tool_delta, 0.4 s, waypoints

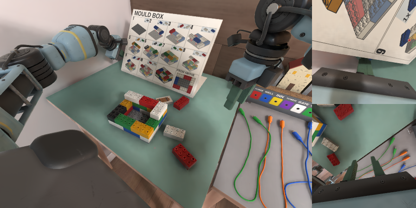R 216 242 267, -1 100 -1, 87 1 50, 41. L -182 327 751, 32 73 60, -28 68 -68, 0. Base. Head 38 43. Camera 371, 0 69 73, 100 0 0

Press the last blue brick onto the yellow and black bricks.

R500500500 L502490517500500500501 E499500
